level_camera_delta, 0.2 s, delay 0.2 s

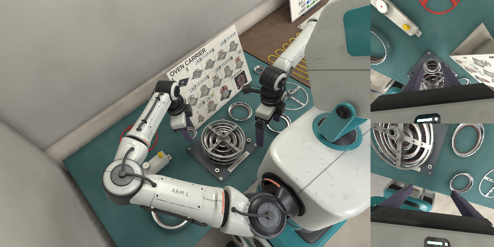R 259 768 458, 14 98 -12, 61 1 79, 128. L -47 760 462, 19 98 2, -4 -1 100, 56. Base. Camera 895, -7 83 55, 100 8 0

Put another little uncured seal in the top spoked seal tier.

R562525567500513499500 L592464492499507500491 B500500500
